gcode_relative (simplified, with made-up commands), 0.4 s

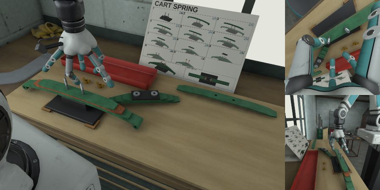R 432 200 153, 0 0 -100, 98 22 0, 63, tips 0 -39 147, 113 -37 129, 23 32 146, -23 32 146, -113 -37 129. Base. Camera 62 -237 546, 65 38 -66, 52 -85 2

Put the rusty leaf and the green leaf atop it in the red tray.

G91 G1 X-19.2 Y23.7 Z-26.3 A-0.3 B0.2 C-3.8 S62.7
